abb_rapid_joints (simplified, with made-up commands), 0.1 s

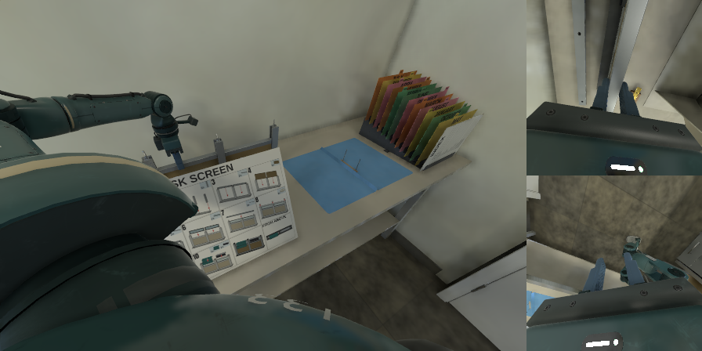R joints 98 95 -78 133 -76 106 114, 276 -371 290, 0 0 -100, -96 -28 0, 34. L joints 64 102 -78 91 95 -76 -33, 294 613 157, 0 0 -100, -37 -93 0, 19. Torso joints 414. Base. Head 41 42. Camera 93 55 569, 56 49 -67, 66 -76 0
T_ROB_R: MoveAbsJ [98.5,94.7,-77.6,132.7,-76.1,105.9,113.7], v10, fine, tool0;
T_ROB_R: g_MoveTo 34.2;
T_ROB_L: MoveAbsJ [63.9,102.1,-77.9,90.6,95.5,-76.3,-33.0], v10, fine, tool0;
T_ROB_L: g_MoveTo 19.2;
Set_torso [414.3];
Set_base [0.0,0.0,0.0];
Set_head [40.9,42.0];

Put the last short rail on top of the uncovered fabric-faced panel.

T_ROB_L: MoveAbsJ [63.7,102.0,-78.1,90.5,95.6,-75.9,-33.1], v30, fine, tool0;
T_ROB_L: g_MoveTo 9.2;
Set_base [0.1,0.0,0.0];
